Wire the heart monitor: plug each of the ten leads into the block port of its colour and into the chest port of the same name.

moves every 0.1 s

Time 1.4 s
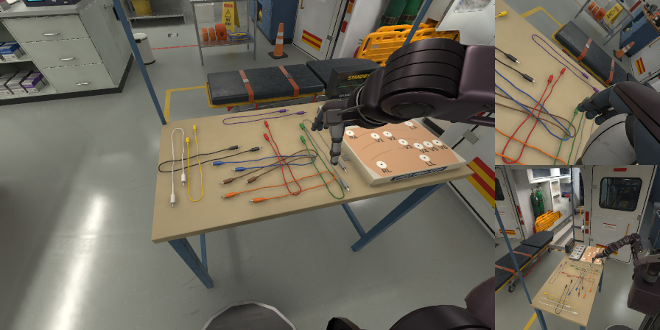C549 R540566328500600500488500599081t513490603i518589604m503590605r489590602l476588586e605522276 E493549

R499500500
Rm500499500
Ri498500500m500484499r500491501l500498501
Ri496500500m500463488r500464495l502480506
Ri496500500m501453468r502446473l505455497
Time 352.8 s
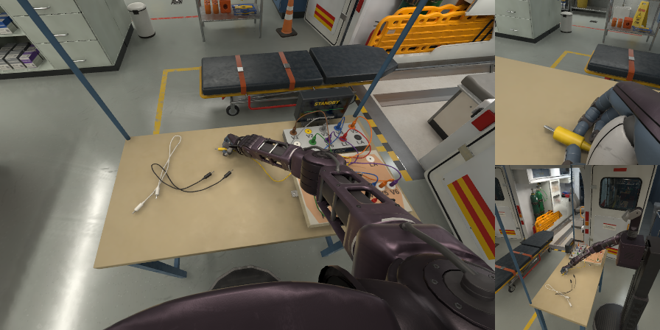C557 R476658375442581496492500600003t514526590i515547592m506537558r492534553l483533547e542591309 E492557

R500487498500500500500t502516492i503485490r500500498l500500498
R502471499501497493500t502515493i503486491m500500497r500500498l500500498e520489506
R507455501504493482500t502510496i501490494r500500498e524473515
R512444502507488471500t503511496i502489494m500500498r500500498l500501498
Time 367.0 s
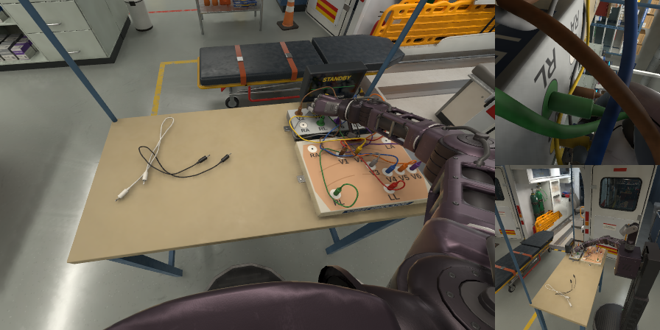C557 R562619395497556583401489504000t508529589i515547593m506538553r491536547l481536543e592567300 E492557

R503508500496501499500
R503509500496500499500
R503510500
hold
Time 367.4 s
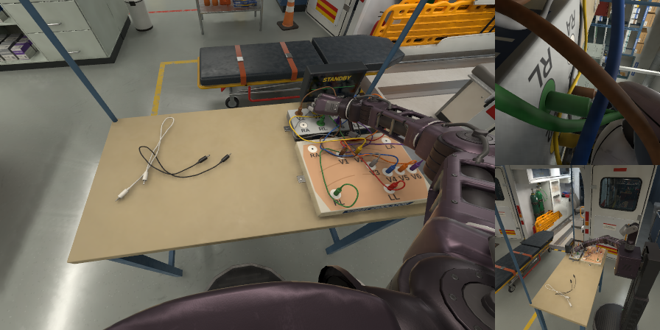C557 R562619395497559581401489504000t508530589i515547593m506538553r491536547l481536543e592566301 E492557

hold
R503504500
R503499500
R503499500
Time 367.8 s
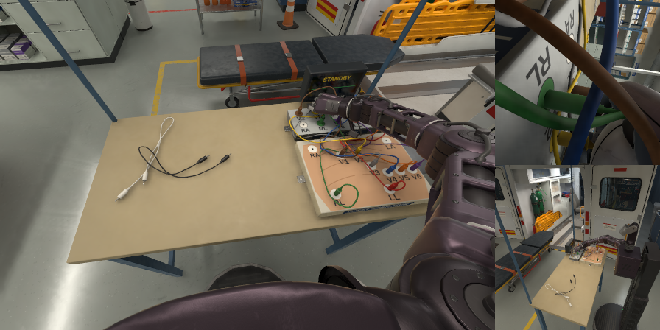C557 R562618394497560580401489504001t510529590i515547593m506538553r491536547l481536543e592565300 E492557

R503499499
hold
hold
hold
R501499499t507522486i506478482r500500501l500499500
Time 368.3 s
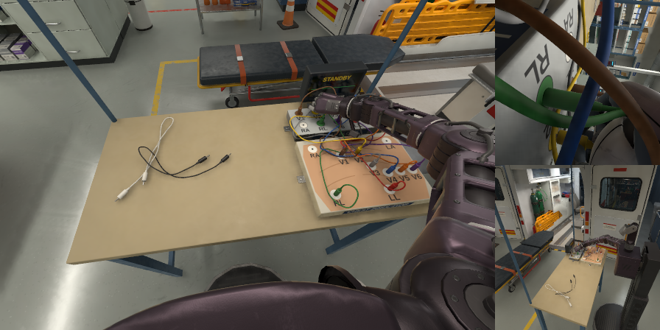C557 R562618394497559580401489504001t511529590i515547593m506538553r491536547l481536543e592565300 E492557

R501498499t505512494i503488491m500499504r500499503l500500502
R502497499t504500499i500502497m500499507r501498507l501497504
R501496499t503495501i499507499m500501507r500499505l501497505
R501493499t503495501i499507499m500500506l501498505
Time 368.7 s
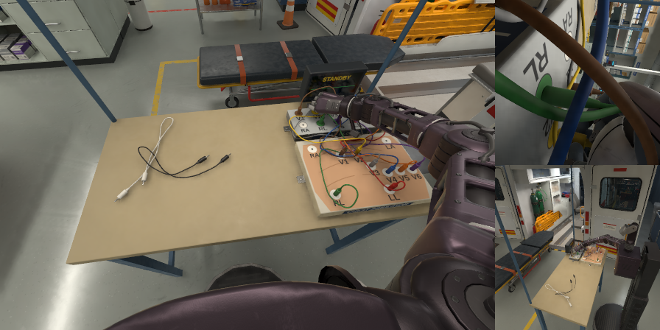C557 R563617394497560580401490504004t514528589i515551592m506537559r492534552l482533547e592564300 E492557

R500491498t501495501i499505499r500500503
Rt501498501i500502500
R498497499t499500500
Rt500501500i500499501
